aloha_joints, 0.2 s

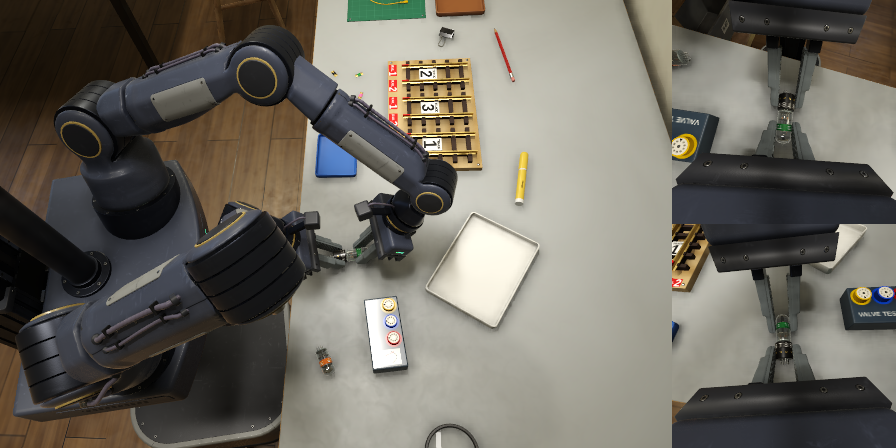R joints -12 59 24 127 55 -61 137, 422 -12 20, 63 2 -78, 3 -100 0, 24. L joints -17 75 4 56 -8 87 30, 471 -11 20, -56 -2 -83, -3 100 0, 21. Torso joints 502. Camera 450 -417 885, -2 48 -88, 99 -13 -9
[-0.295, 1.308, 0.067, 0.973, -0.136, 1.527, 0.528, 0.19, -0.217, 1.032, 0.423, 2.212, 0.967, -1.063, 2.387, 0.22, 0.502]

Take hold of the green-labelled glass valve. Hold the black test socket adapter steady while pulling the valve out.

[-0.291, 1.327, 0.061, 0.907, -0.142, 1.552, 0.518, 0.00, -0.221, 1.031, 0.428, 2.222, 0.978, -1.061, 2.388, 0.00, 0.502]
